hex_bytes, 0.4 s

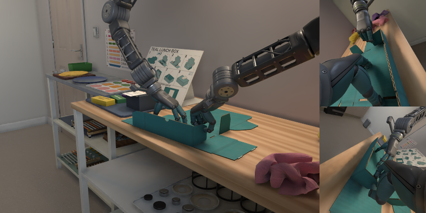R 151 354 955, 20 97 16, -63 0 77, 0, tips 17 37 106, 20 51 107, 7 45 63, -10 42 56. L 31 375 1089, 5 100 3, -90 3 43, 96, tips 16 11 122, 21 -106 124, 3 -107 126, -13 -107 122. Base. Camera 1250, 0 27 96, 100 0 0

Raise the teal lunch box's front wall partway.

8B07F36BF7FA73D806FE98008008008008008008008008008008008008008008008008008000008008008008008008008198027FE800800800800800800
